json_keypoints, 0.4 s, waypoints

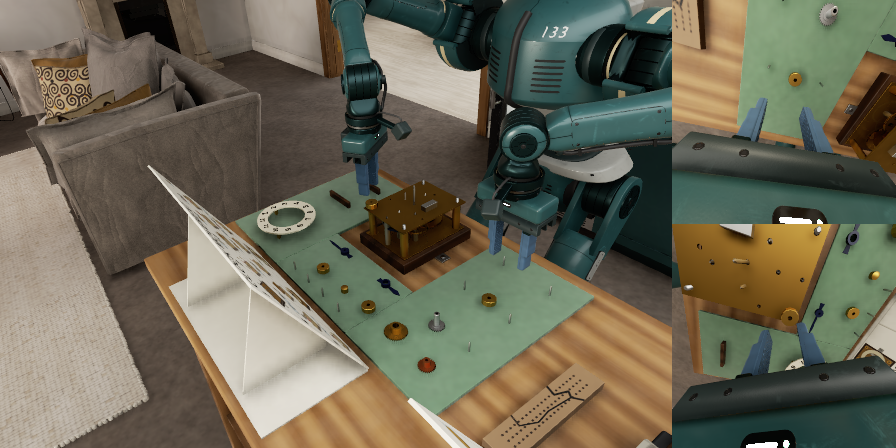R 482 -65 131, 0 0 -100, 87 49 0, 34. L 435 248 112, -1 0 -100, 4 -100 0, 44. Base. Camera 976 634 621, -42 -72 -56, -82 56 -10
{"right": {"points": [482.0, -64.7, 251.4, 458.5, -77.9, 131.4, 505.9, -51.3, 131.4]}, "left": {"points": [436.3, 247.5, 232.4, 436.5, 215.4, 112.3, 433.8, 279.7, 112.4]}, "base": [0.0, 0.0, 0.000]}

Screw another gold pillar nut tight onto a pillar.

{"right": {"points": [464.6, -108.0, 273.7, 455.6, -133.2, 153.5, 474.1, -82.0, 153.8]}, "left": {"points": [453.0, 231.1, 167.7, 458.3, 198.9, 47.8, 447.4, 262.3, 47.6]}, "base": [-0.2, 0.2, 0.000]}
